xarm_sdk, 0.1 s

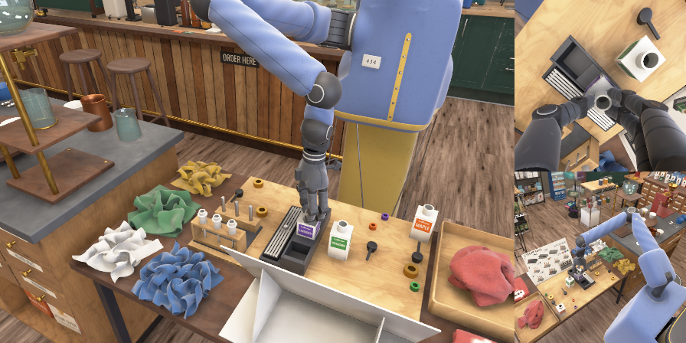R 718 -66 130, 2 0 -100, 72 69 2, 15, tips 0 -18 175, 15 21 178, -15 18 177. Base. Camera 1486 165 803, -74 -38 -56, -45 89 -1
arm.set_servo_cartesian([718.0, -65.8, 129.7, 179.1, 0.7, 133.7])
arm.set_gripper_position(86)
arm.move_thumb(0.0, -18.5, 175.4)
arm.move_index(15.2, 20.9, 177.6)
arm.move_middle(-15.2, 18.0, 177.2)
base.move(0.0, 0.0, 0.0)

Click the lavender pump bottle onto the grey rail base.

arm.set_servo_cartesian([717.3, -65.2, 130.6, 179.0, 0.7, 133.8])
arm.set_gripper_position(99)
arm.move_thumb(0.0, -20.3, 175.5)
arm.move_index(15.2, 22.7, 177.8)
arm.move_middle(-15.2, 19.9, 177.4)
